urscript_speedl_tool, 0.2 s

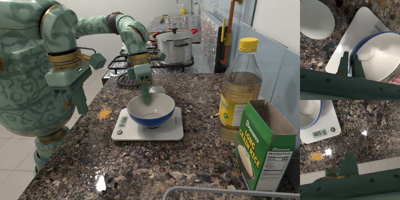R -196 246 392, 0 100 1, -13 1 -99, 0. L -43 322 545, 8 96 -28, 24 -29 -93, 10. Camera 1299, -5 51 86, 100 9 0

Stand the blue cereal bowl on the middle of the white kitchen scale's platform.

speedl(in_tool([0.000, 0.000, 0.000, 0.00, 0.00, 0.00]), a=5) # right
rq_move(255) # right
speedl(in_tool([0.000, 0.001, 0.002, 0.00, 0.00, 0.00]), a=5) # left
rq_move(255) # left
